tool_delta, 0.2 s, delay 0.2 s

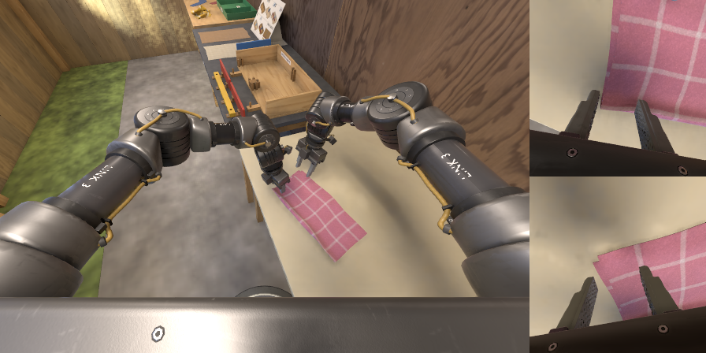R 160 635 499, -15 98 -15, 58 -4 -81, 53. L 52 635 420, 19 98 9, 58 -4 -81, 45. Base. Head 0 54. Camera 680, 0 81 59, 100 0 0

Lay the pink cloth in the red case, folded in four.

R504490520 L498493520500500500500 B500500500
